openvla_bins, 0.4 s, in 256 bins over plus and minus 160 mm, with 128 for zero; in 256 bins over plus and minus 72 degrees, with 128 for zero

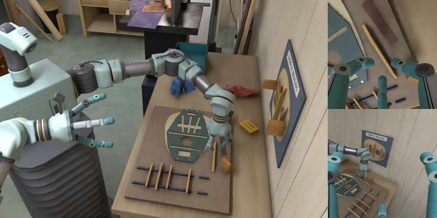R -160 33 845, 95 -14 27, 26 84 -47, 142, tips 0 -82 147, 71 41 147, -71 41 147. L 219 149 1270, 1 76 65, 98 11 -14, 36, tips 0 26 147, 23 -13 147, -22 -13 147. Base. Camera 1033, 0 -76 -65

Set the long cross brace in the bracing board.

128 128 128 128 128 128 255 128 128 128 128 128 128 128 128 128 127 131 130 128 128 128 65 128 128 128 128 128 128 128 128 128 128 128 128
